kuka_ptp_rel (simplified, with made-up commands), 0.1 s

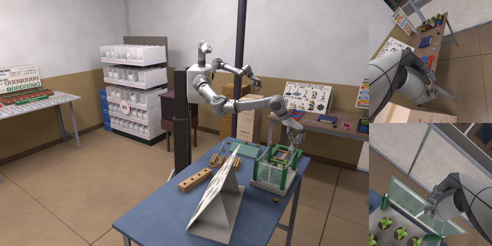R joints 41 72 -17 61 69 -69 7, 662 -739 258, -1 5 -100, 96 -29 -2, 0, tips 18 46 133, 24 60 133, 7 59 132, -11 43 71. L joints 5 94 -14 133 52 -62 67, 522 456 237, 0 0 -100, -98 -19 0, 18, tips 16 -34 134, 26 -68 135, 7 -68 135, -11 -44 71. Torso joints 752. Base. Camera 370 -2012 851, -21 90 -37, 98 22 -2

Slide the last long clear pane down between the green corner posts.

R: PTP_REL {A1 -0.74, A2 -0.73, A3 -0.02, A4 -0.43, A5 -0.31, A6 1.11, A7 -0.27}
L: GRIP(17.8)
